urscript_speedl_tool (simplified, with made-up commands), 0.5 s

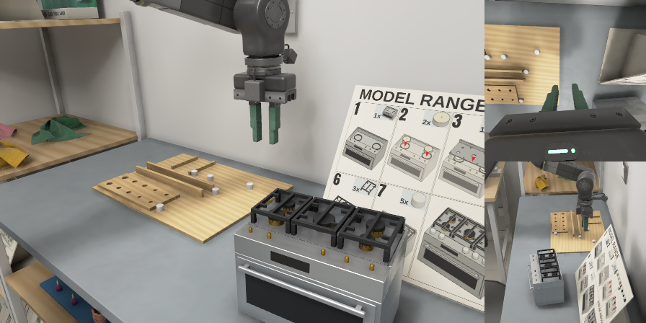R 36 224 714, 0 100 -1, 83 -1 -55, 26. Base. Camera 393, -1 36 93, 100 4 0

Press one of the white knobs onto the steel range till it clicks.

speedl(in_tool([0.115, -0.150, 0.116, 0.00, 0.00, 0.00]), a=5)
rq_move(194)
set_base([0.000, 0.000, 0.000])
